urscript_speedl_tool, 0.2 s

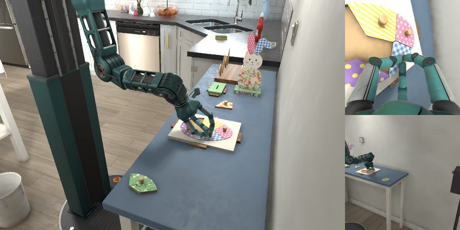R 131 495 734, 67 74 -10, 25 -35 -90, 8, tips 0 -10 149, 12 7 152, -11 6 151. Base. Camera 536, 0 51 86, 100 -1 0

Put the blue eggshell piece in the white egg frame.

speedl(in_tool([-0.070, 0.051, -0.171, -0.20, -0.12, 0.25]), a=5)
rq_move(229)
set_thumb([0.000, -0.031, 0.010])
set_index([0.016, 0.006, 0.001])
set_middle([-0.019, 0.010, 0.005])
set_base([0.000, 0.000, 0.00])
